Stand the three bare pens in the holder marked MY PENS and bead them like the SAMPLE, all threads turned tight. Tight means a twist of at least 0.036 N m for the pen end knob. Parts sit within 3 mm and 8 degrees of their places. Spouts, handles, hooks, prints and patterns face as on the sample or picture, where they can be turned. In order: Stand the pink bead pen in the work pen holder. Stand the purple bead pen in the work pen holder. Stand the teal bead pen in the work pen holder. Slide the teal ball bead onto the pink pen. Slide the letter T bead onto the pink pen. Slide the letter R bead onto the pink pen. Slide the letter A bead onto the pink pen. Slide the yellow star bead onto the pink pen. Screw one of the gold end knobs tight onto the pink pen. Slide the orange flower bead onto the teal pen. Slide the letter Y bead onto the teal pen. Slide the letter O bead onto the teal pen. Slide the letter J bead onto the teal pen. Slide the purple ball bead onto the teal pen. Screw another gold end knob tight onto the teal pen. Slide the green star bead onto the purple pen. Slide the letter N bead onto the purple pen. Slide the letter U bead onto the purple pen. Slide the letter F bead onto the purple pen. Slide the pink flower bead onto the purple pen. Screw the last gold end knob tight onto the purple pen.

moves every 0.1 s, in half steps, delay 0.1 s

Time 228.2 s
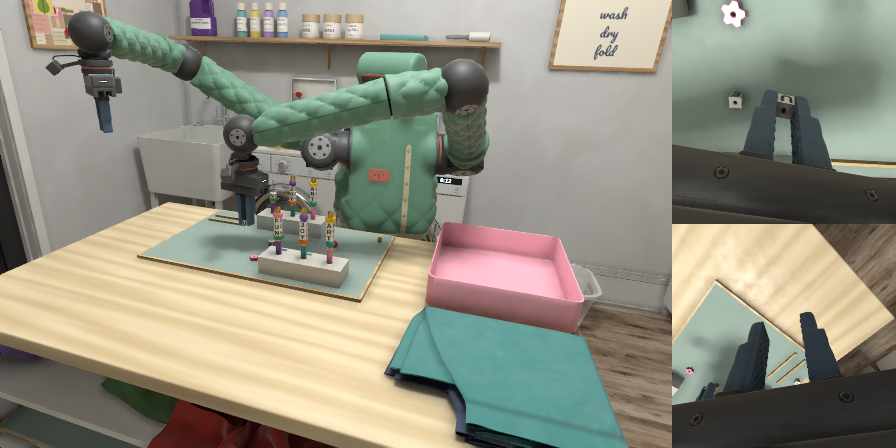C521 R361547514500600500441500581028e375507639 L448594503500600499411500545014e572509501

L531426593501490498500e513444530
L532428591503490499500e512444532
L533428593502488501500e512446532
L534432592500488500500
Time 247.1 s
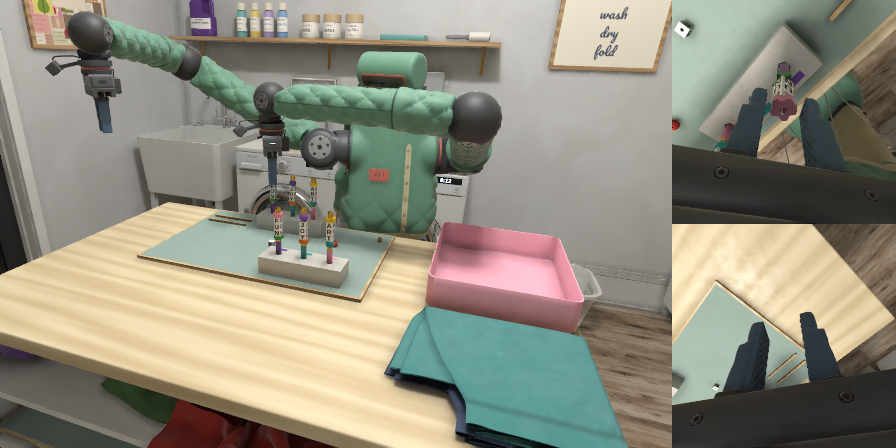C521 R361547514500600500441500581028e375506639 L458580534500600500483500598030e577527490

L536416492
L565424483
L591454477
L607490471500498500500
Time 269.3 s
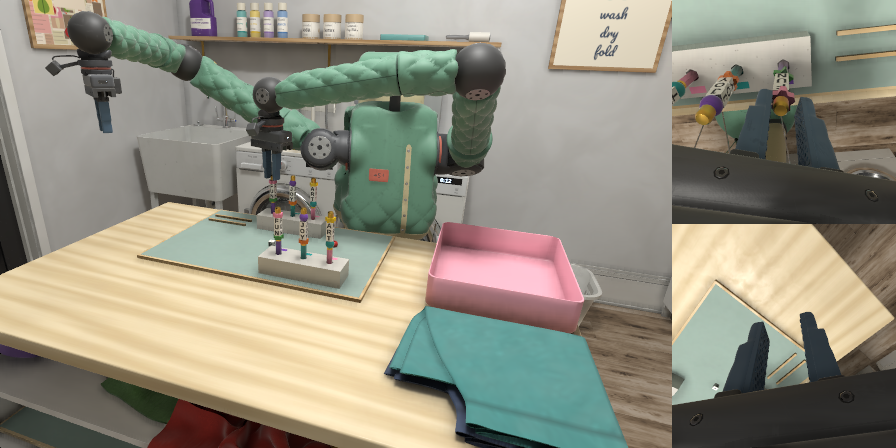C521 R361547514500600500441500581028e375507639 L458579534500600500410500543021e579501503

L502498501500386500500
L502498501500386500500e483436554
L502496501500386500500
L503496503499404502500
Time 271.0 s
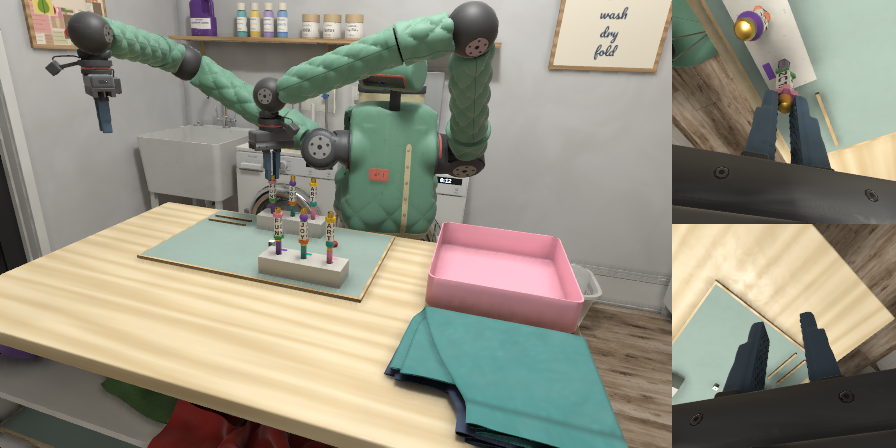C521 R361547514500600500441500581028e375506639 L458579534500600500417500444012e577482518

L504496502500504500500
L504496502500540500497
L504498502500584500497
L502498501500610500497
L502498501500614500497
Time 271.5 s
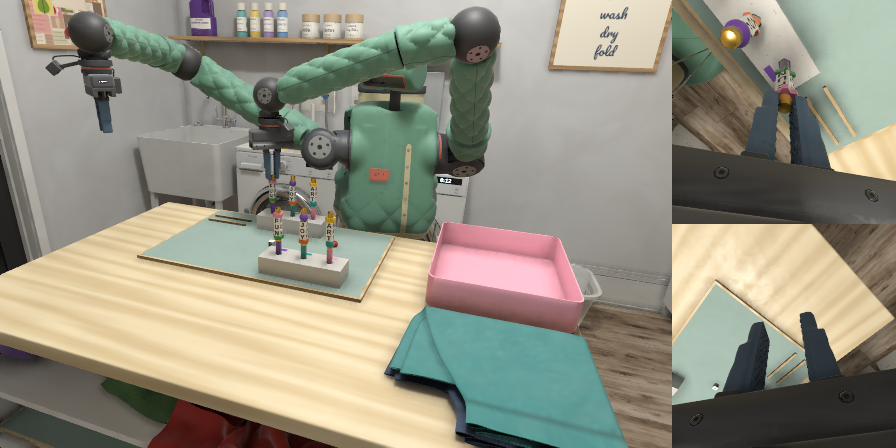C521 R361547514500600500441500581028e375506639 L458579534500600500402500478012e578491510

L502498501500616500497
L501498503500616500500
L503498503499614502500
L503498503499616502497
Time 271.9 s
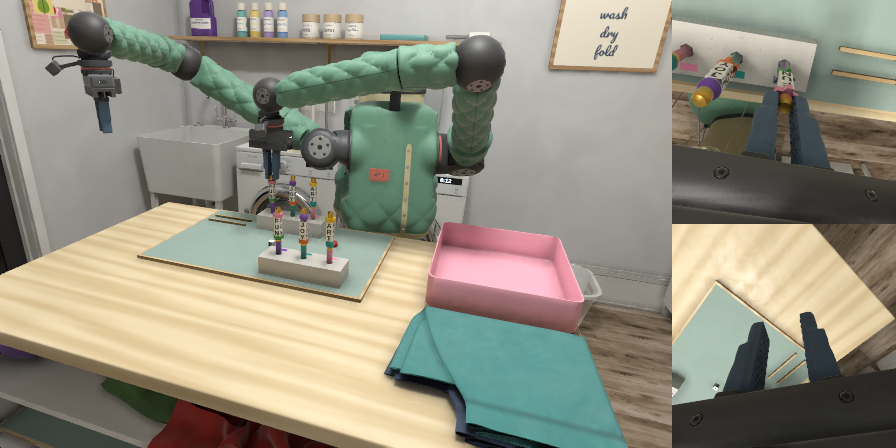C521 R361547514500600500441500581028e375506639 L458579534500600500417500556012e579505500

L503498503500616500500
L501498503500616500500
L501496503500616500497
L502496501500616500500
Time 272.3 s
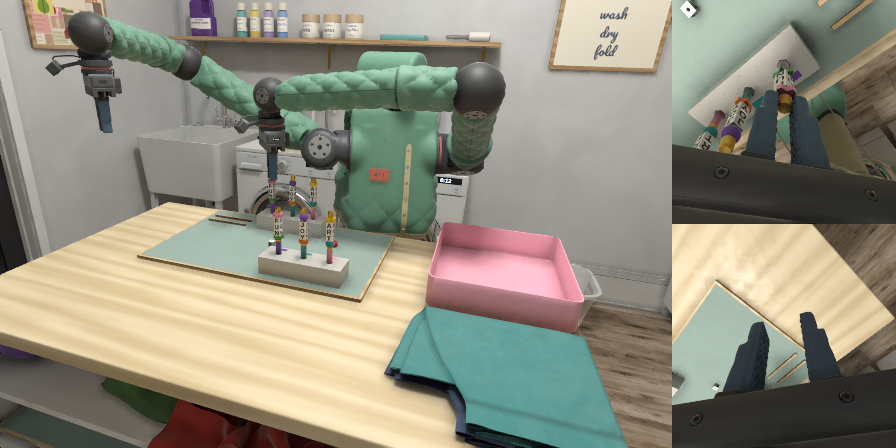C521 R361547514500600500441500581028e375506639 L458579534500600500485500599012e578519493

L503498503500614500500e482558481
L503498503500614500500
L503498503500616500500
L501498503500614500500
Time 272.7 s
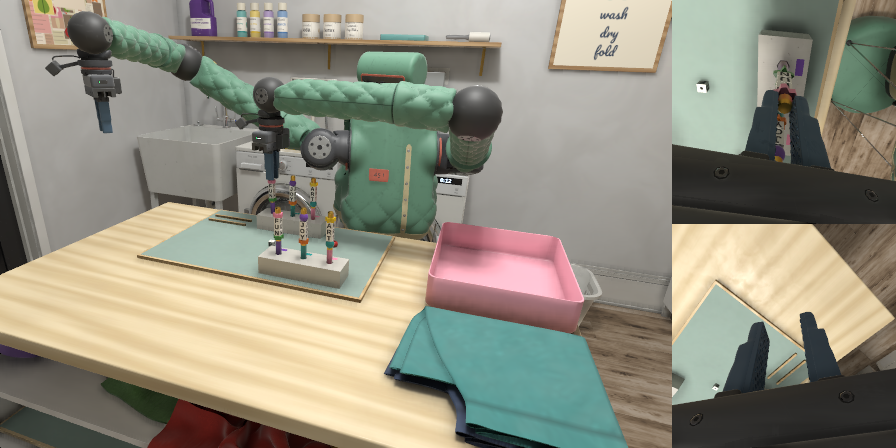C521 R361547514500600500441500581028e375507639 L458579534500600500562500578012e576530489

L502498501500614500500
L501498503500614500500
L503498503500618500500
L503496503500618500500
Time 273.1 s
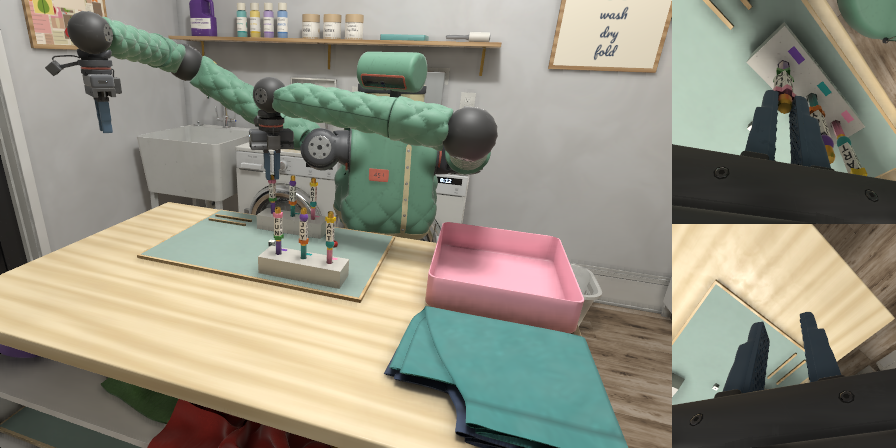C521 R361547514500600500441500581028e375507639 L458579534500600500600500509012e574540487

L502496501500618500500
L502496501500616500500
L504498502500614500500
L503498503500614500500
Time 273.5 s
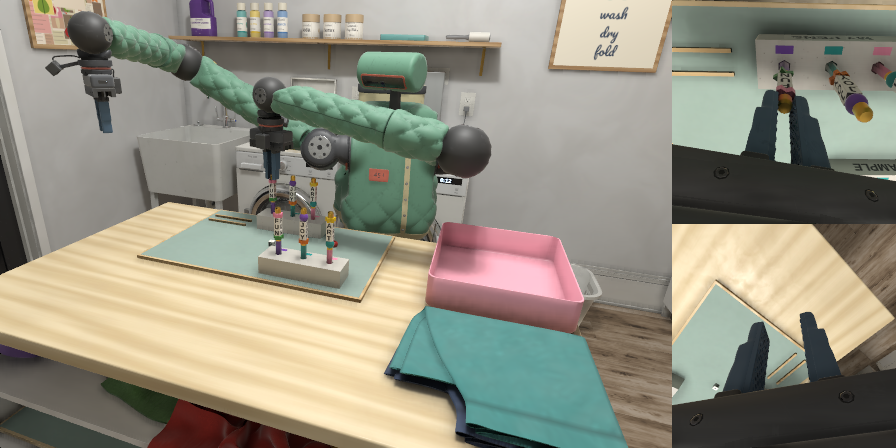C521 R361547514500600500441500581028e375506639 L458579534500600500575500433012e572548486

L503498503500618500500
L501498503500610500500
L501498503500572500500
L501498503500532500500
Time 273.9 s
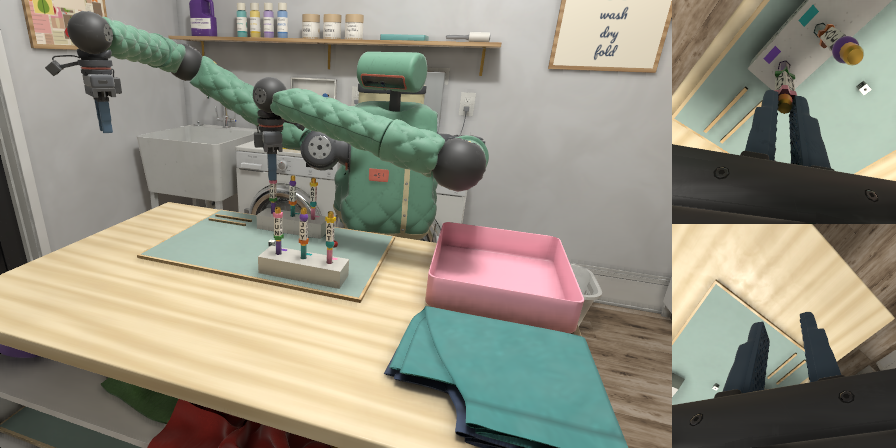C521 R361547514500600500441500581028e375507639 L458579534501600500506500400012e569554485

hold
L504496502
hold
hold
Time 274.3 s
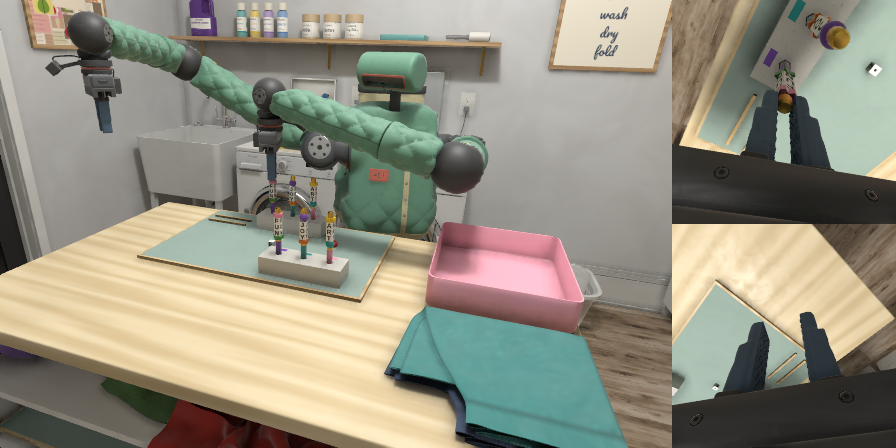C521 R361547514500600500441500581028e375506639 L458579534501600500499500400012e570554485

hold
L504496500
hold
hold
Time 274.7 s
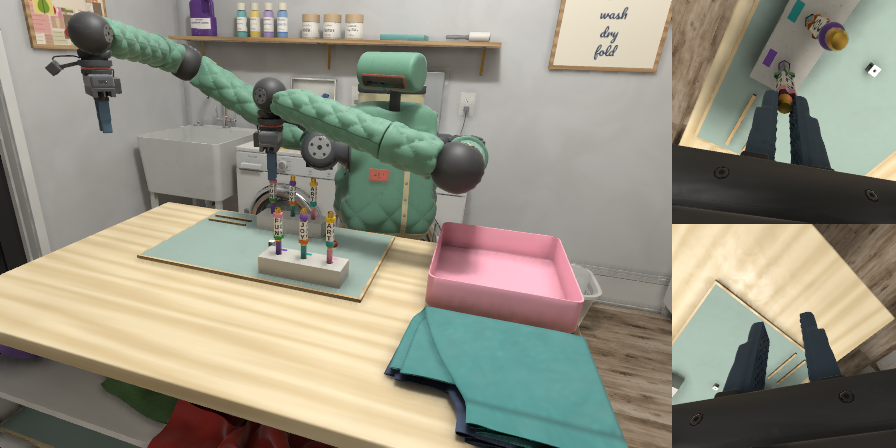C521 R361547514500600500441500581028e375506639 L458579534501600500499500400012e570554485

hold
L501496503499500502510
L501498503499500502509
hold
hold
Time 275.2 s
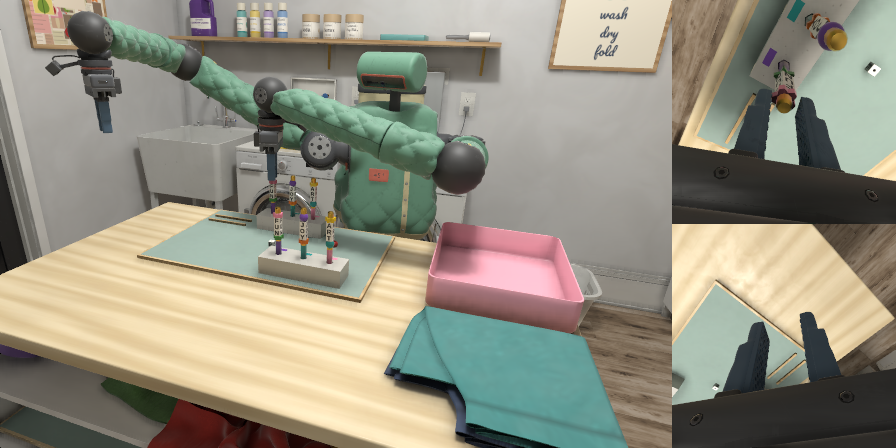C521 R361547514500600500441500581028e375506639 L458579534500600500499500400021e570554485

L504496502500480500500
L504496502500436500500
L501496503500400500500e500472504
L501496503500386500500
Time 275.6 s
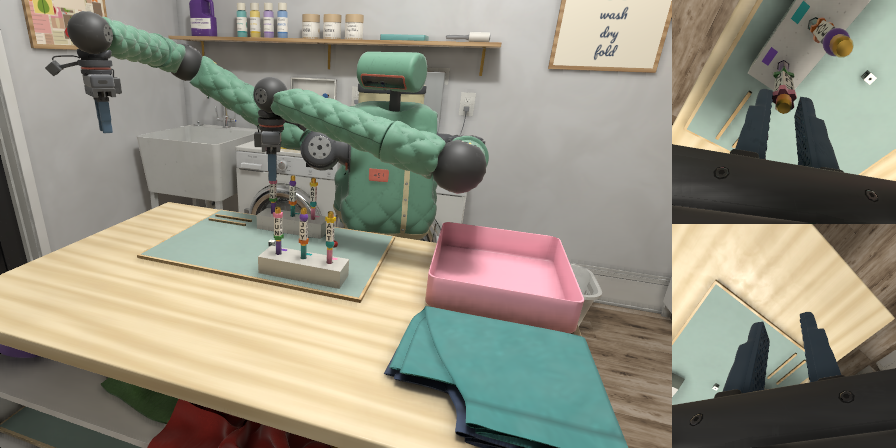C521 R361547514500600500441500581028e375506639 L458579534500600500527500404021e571551485

L503496503500384500500
L504498502500382500500
L502496501500382500500
L502496501500384500500
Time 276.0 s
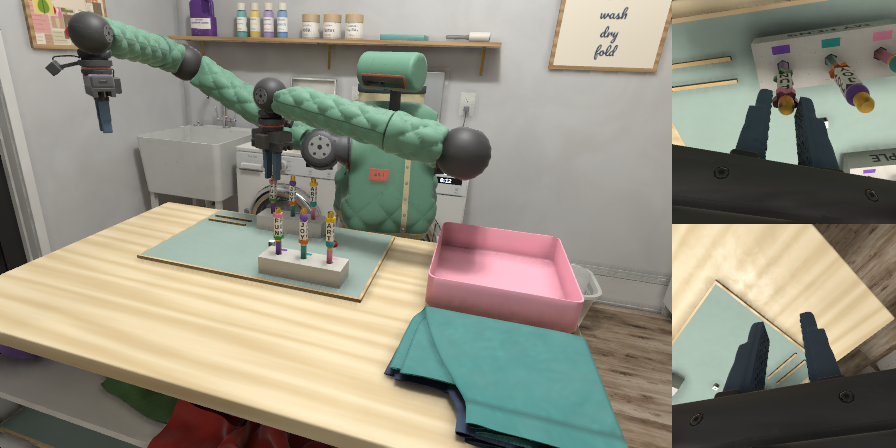C521 R361547514500600500441500581028e375506639 L458579534500600500589500455021e573543486

L504496502500386500500
L503496503499384502500e504458511
L501498503499384502500
L501498503500384500500
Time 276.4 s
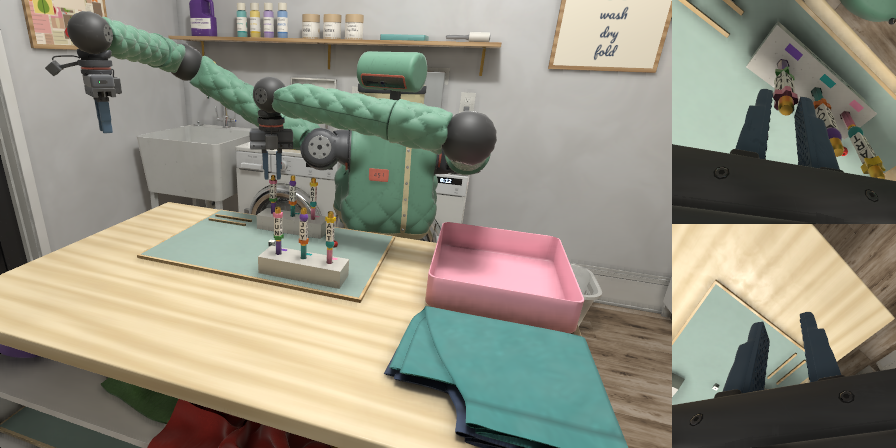C521 R361547514500600500441500581028e375506639 L458579534500600500594500533021e575534488

L502496501500384500500
L504496502500384500500
L504496502499386502500
L503496503499384502500e501448522
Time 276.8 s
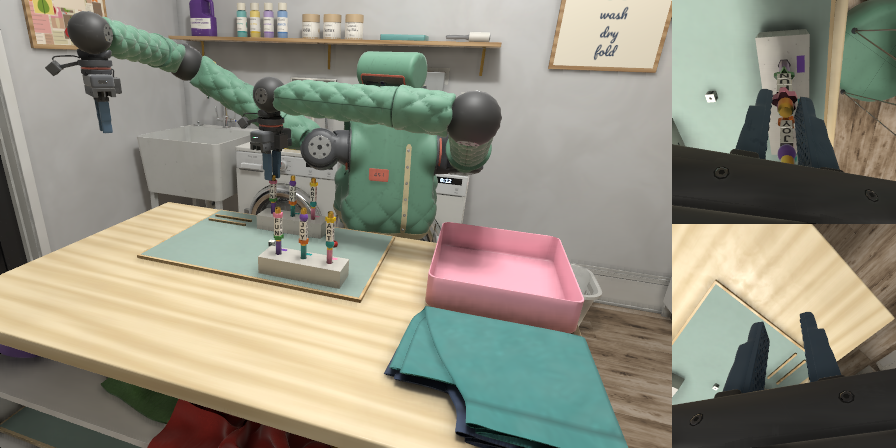C521 R361547514500600500441500581028e375506639 L458579534500600500540500592021e577524491

L501496503499382502500
L501498503500382500500
L502498501500386500500
L502496501500386500500
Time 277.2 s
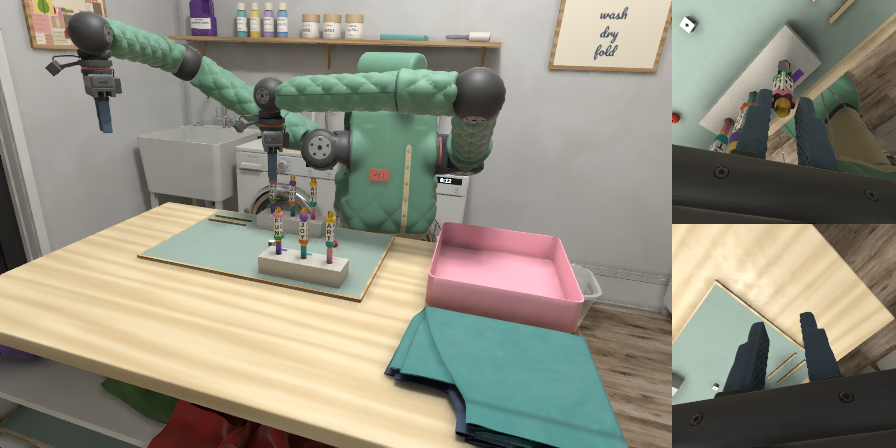C521 R361547514500600500441500581028e375507639 L458579534500600500460500592021e578512497

L504496502500384500500
L504496502500386500500e491438540
L503496503499384502500
L501496503499384502500
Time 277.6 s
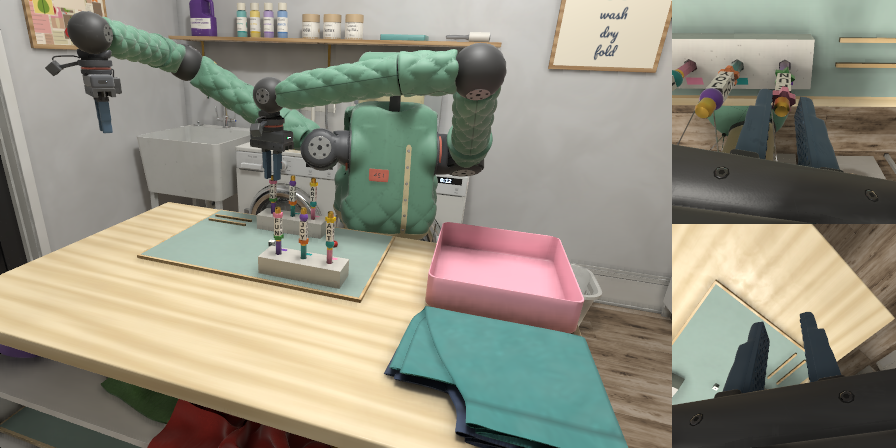C521 R361547514500600500441500581028e375506639 L458579534500600500406500533021e579498505

L501498503500384500500
L502496501500384500500
L504496502500406500500
L504496502500448500500
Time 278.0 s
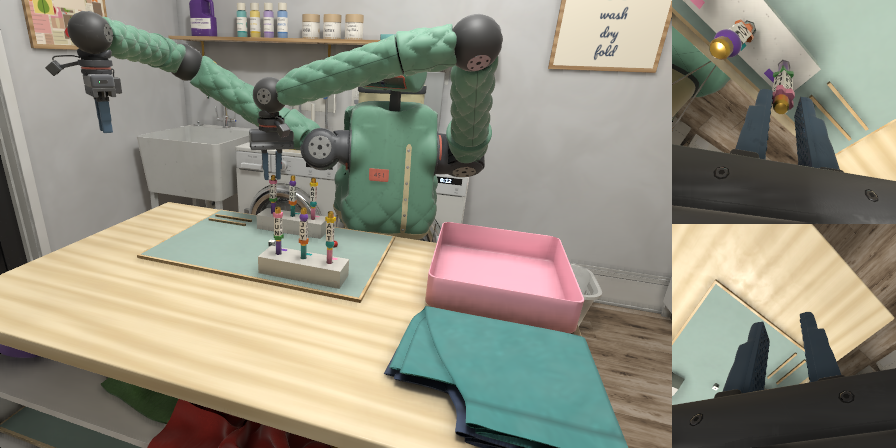C521 R361547514500600500441500581028e375506639 L458579534500600500411500455021e578485516

hold
hold
hold
hold
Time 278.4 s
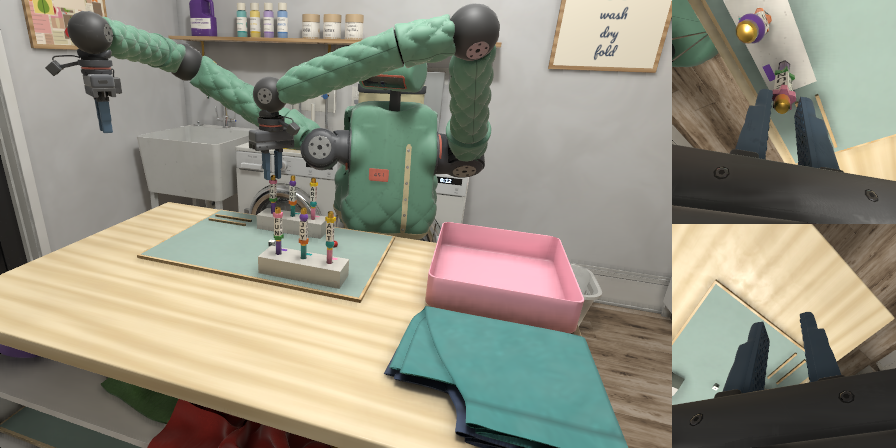C521 R361547514500600500441500581028e375506639 L458579534500600500418500443021e578484517

hold
L500498504
hold
hold
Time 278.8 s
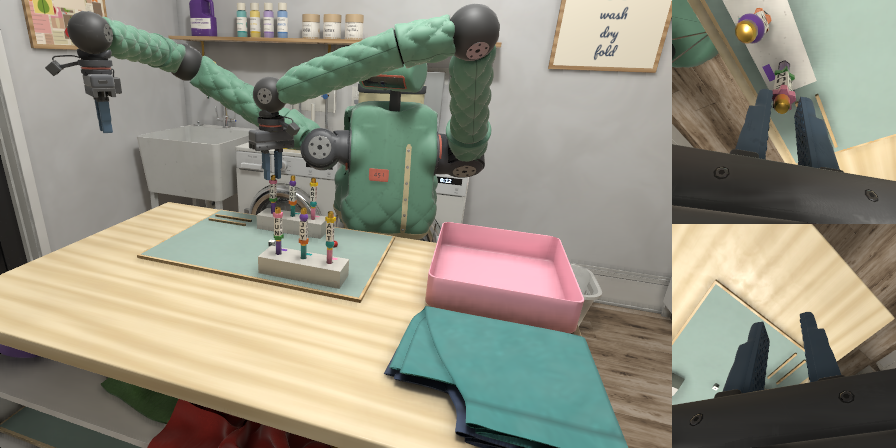C521 R361547514500600500441500581028e375506639 L458579534500600500418500443021e577484517

hold
L504498502500500500488
hold
hold
hold
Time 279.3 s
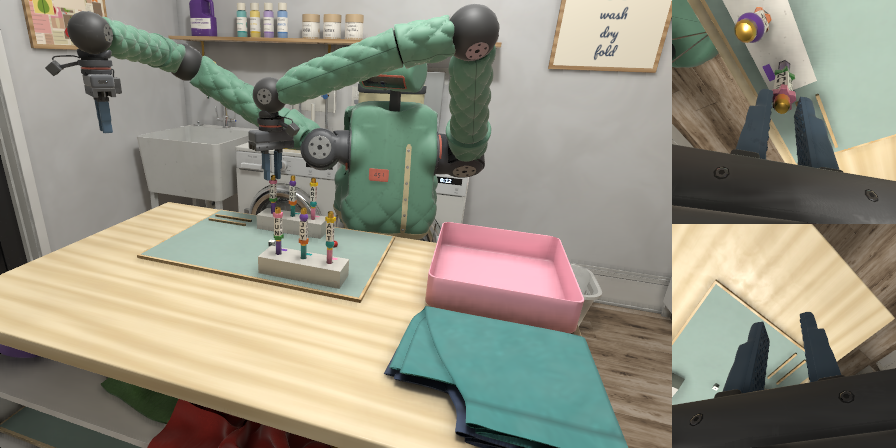C521 R361547514500600500441500581028e375506639 L458579534500600500418500443012e577484517

hold
L501496503500500500497
L503496503500520500497
L503496503500564500497
L503498503500600500505
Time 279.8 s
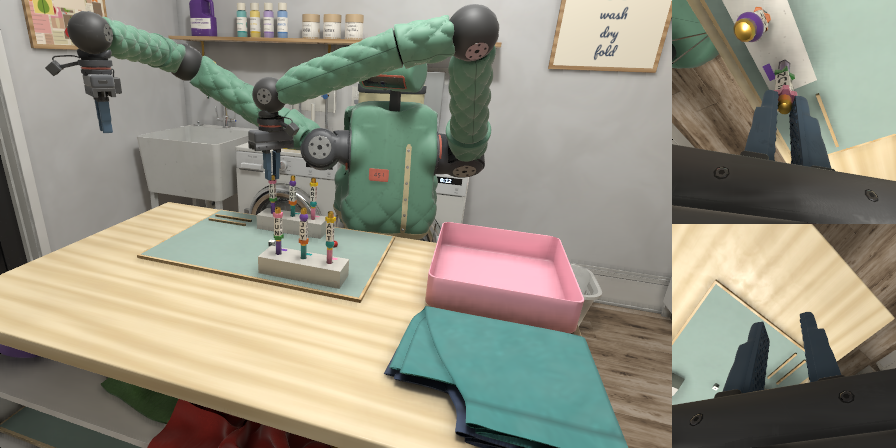C521 R361547514500600500441500581028e375506639 L458579534500600500413500451012e578487514

L504498502500612500500
L503498503500614500500
L503498503500616500500
L503498503500616500500
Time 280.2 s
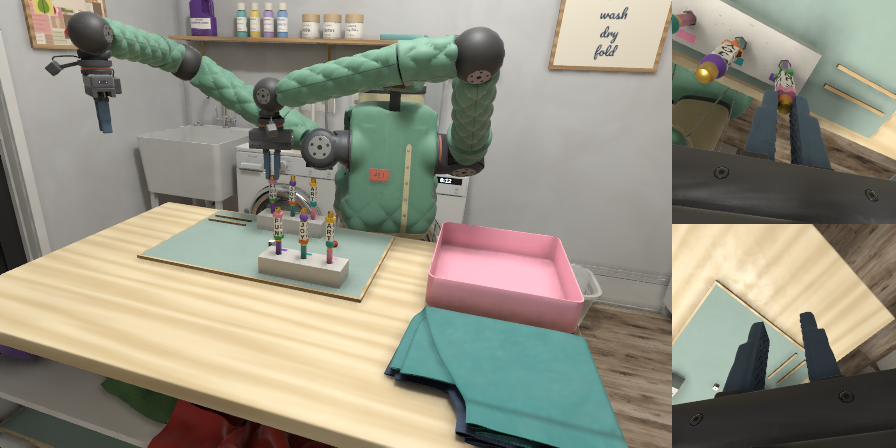C521 R361547514500600500441500581028e375506639 L458579534500600500404500529012e579502503

L504496502502614501500
L504498502502616501500
L504498502500616500500
L502498501500616500500e485562474
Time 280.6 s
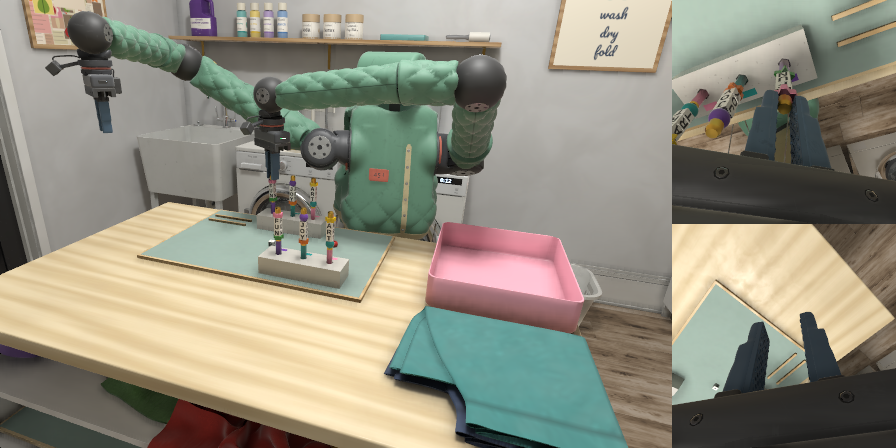C521 R361547514500600500441500581028e375506639 L458579534500600500455500590012e578515495

L502498501500616500500
L502498501500616500500
L502498501500616500500
L502498501500618500500
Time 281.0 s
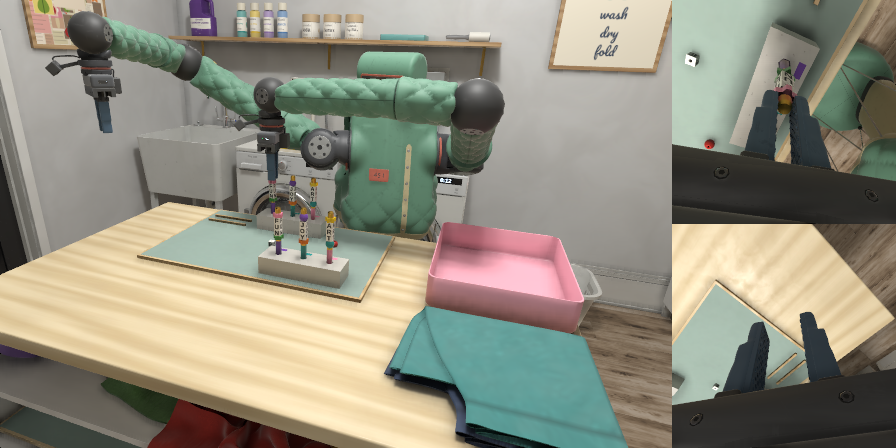C521 R361547514500600500441500581028e375507639 L458579534500600500535500594012e577527490

L501496503500616500500
L501498503500614500500
L501498503500614500500
L501498503500616500500
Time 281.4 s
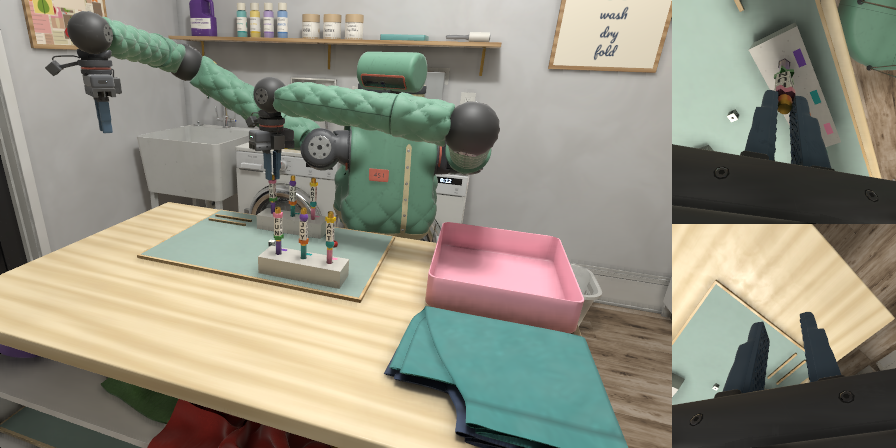C521 R361547514500600500441500581028e375506639 L458579534500600500593500538012e575537487

L501496503500616500500
L501498503500618500500
L501498503500616500500
L501498503500614500500
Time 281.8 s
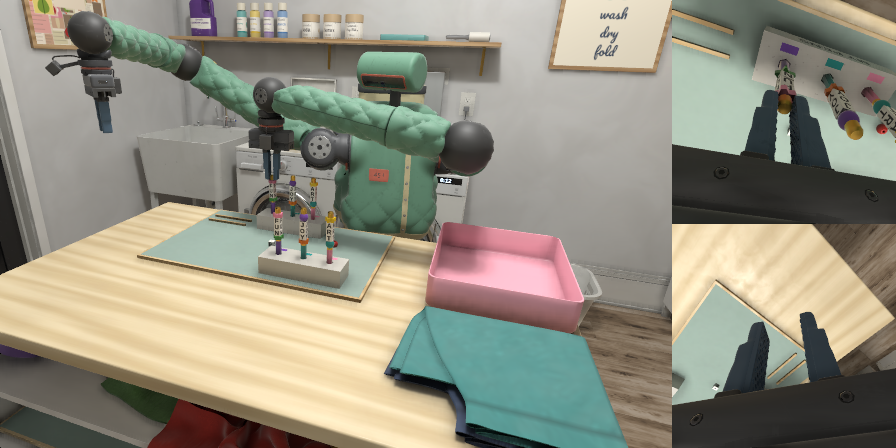C521 R361547514500600500441500581028e375506639 L458579534500600500591500458012e572546486

L501498503500616500500
L501496503500616500500
L500498504500618500500
L503498503498596499500
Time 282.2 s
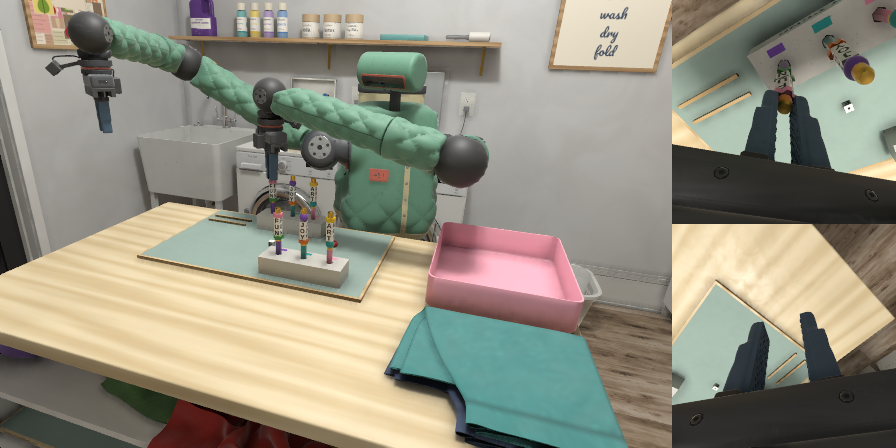C521 R361547514500600500441500581028e375506639 L458579534500600501531501405012e570553485

L503498503500554500500
hold
hold
hold
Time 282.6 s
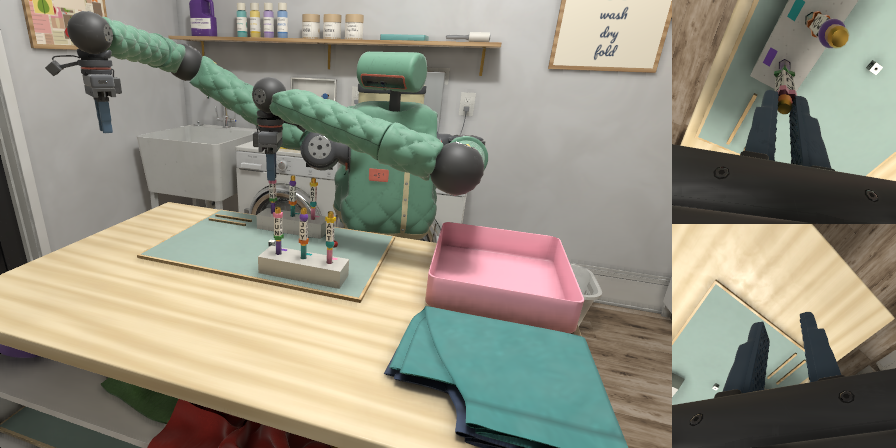C521 R361547514500600500441500581028e375506639 L458579534500600500498500400012e569555485

L501496503500500500510
L501496503500500500509
hold
L504498502
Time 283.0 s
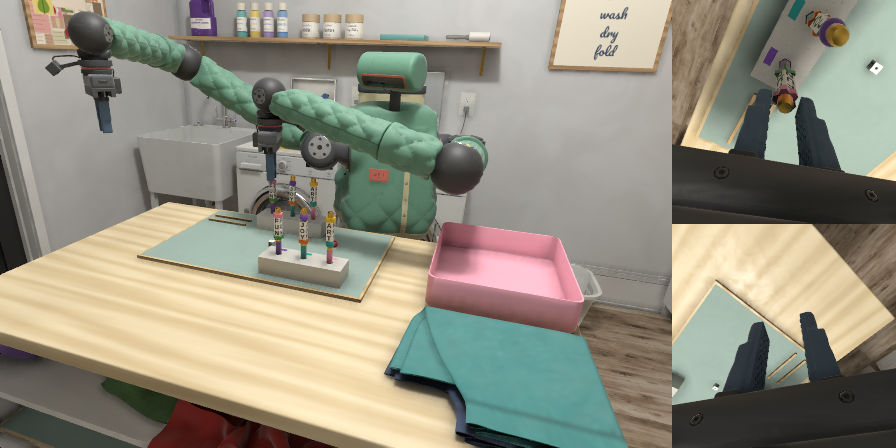C521 R361547514500600500441500581028e375506639 L457579534500600500498500400021e569555485

L504498502500480500500
L504498502500436500500
L504496502499400502500
L504496502499386502500
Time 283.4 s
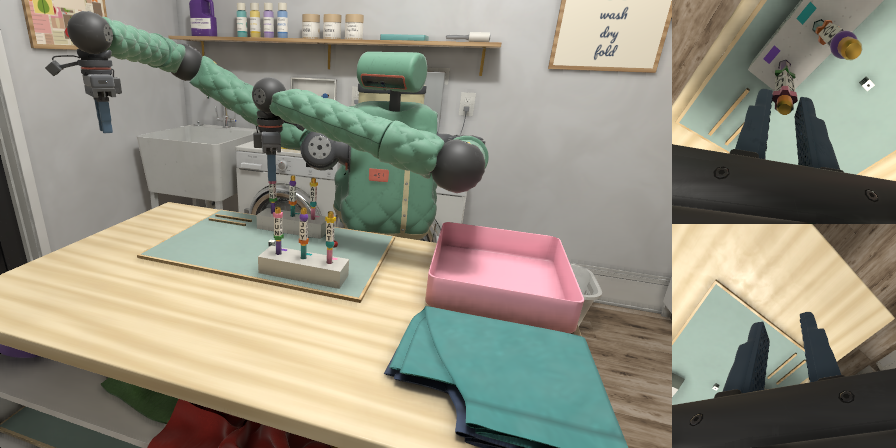C521 R361547514500600500441500581028e375506639 L458579534500600500536500407021e570552485

L504496502500386500500
L503496503500386500500
L503496503500386500500
L503496503500386500500e503462508
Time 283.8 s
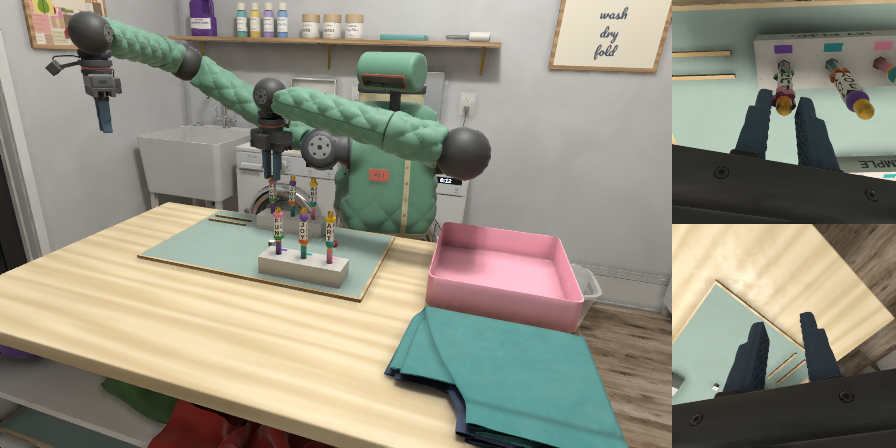C521 R361547514500600500441500581028e375506639 L458579534500600500593500462021e573545486

L502498501500384500500
L502496501500382500500
L504496502500386500500
L503496503499384502500
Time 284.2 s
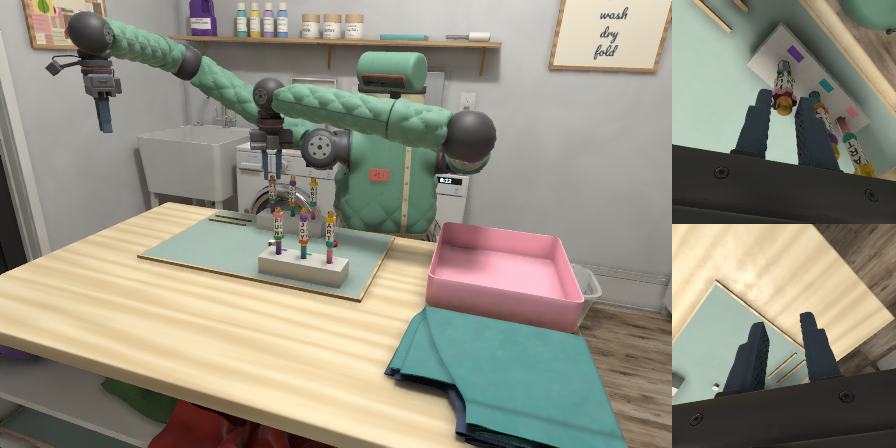C521 R361547514500600500441500581028e375506639 L458579534501600500591499542021e575536488

L501496503499382502500
L501498503500382500500
L504496502500384500500e501452518
L504498502500384500500
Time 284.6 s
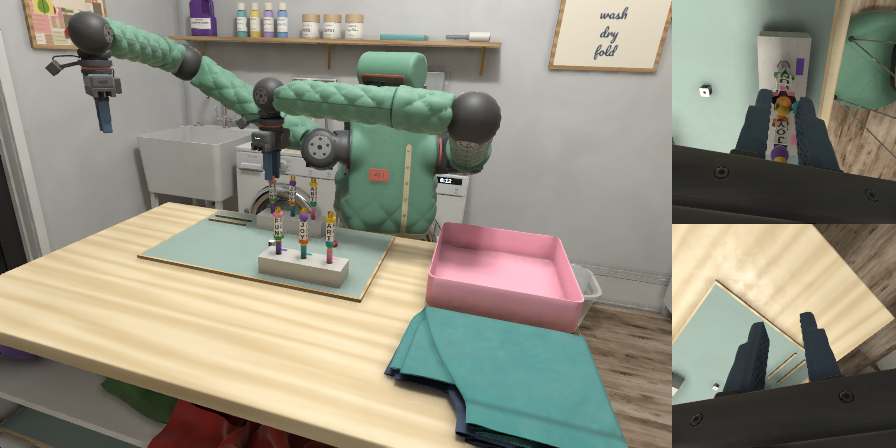C521 R361547514500600500441500581028e375506639 L458579534500600500531500595021e577525491

L504496502499384502500
L501498503499384502500
L502496501500384500500
L502496501500384500500e494442532
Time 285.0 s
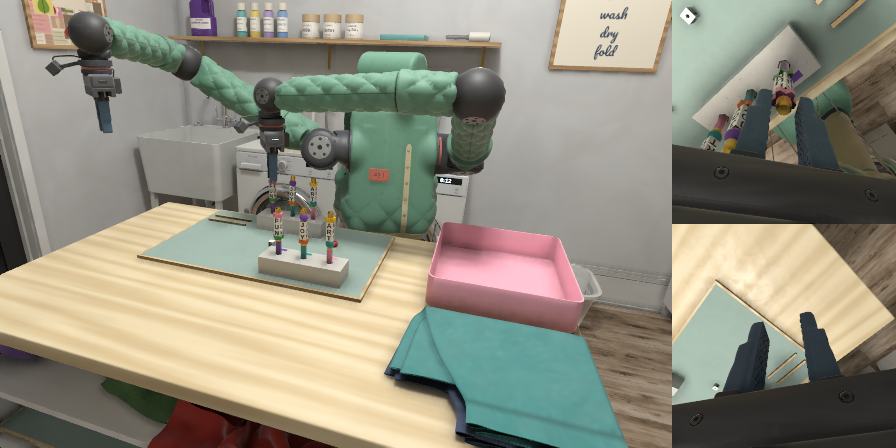C521 R361547514500600500441500581028e375506639 L458579534500600500452500588021e578514496

L502496501500384500500
L503496503500382500500
L503496503500382500500
L504496502500384500500
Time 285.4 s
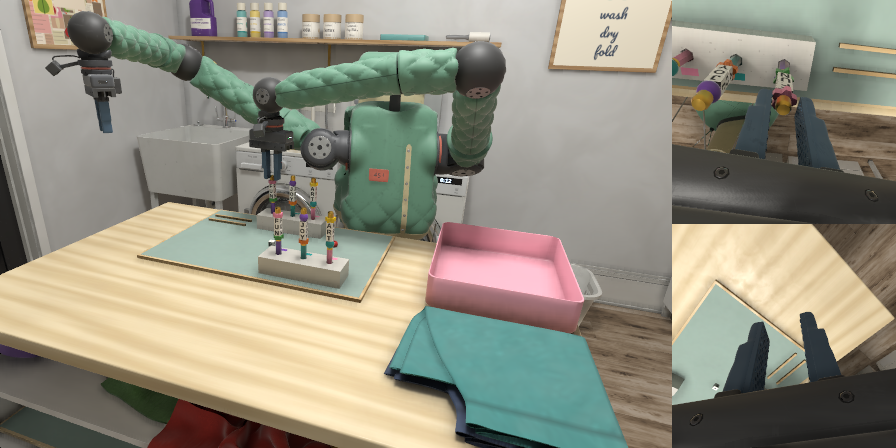C521 R361547514500600500441500581028e375507639 L458579534500600500403500524021e579500504

L502496501500386500500
L502498501500384500500
L502496501498406499500
L504496502498448499500
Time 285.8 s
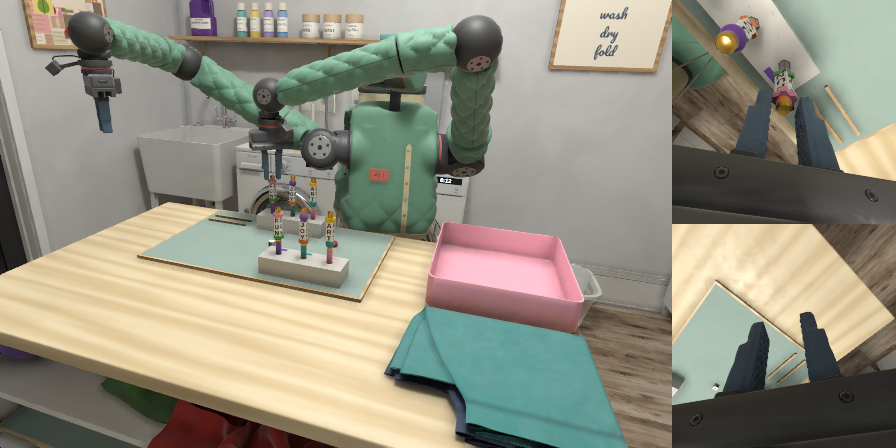C521 R361547514500600500441500581028e375507639 L458579534500600500414500449021e578487514

L504496502499484502500
hold
L502498501500500500500
hold
